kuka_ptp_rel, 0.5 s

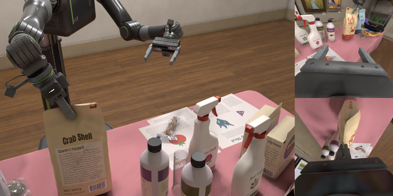R joints 55 72 27 62 -97 -91, 528 -730 1059, 38 17 -91, -71 68 -17, 2. L joints 53 -16 57 64 -75 113, 611 -215 1012, -1 -97 -26, -100 1 0, 99. Torso joints 699. Camera 995 -1343 1562, -31 79 -52, 94 35 -1

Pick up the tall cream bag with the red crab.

R: PTP_REL {A1 -0.07, A2 0.02, A3 0.10, A4 0.08, A5 -0.01, A6 0.05}
R: GRIP(0.2)
L: PTP_REL {A1 -0.04, A2 -0.01, A3 0.10, A4 -0.04, A5 -0.03, A6 0.04}
